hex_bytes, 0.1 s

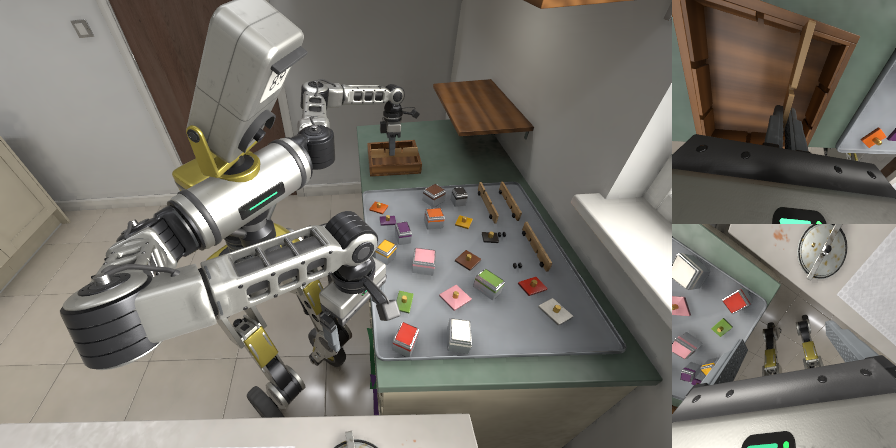R -8 546 337, 0 100 0, -68 0 -74, 110. L 155 690 1142, -2 99 -15, -2 -15 -99, 5. Base. Camera 753, -6 67 74, 100 8 0

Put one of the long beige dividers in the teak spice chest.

8008008008008008000007FC80B80785D7FB80EFFF800800800
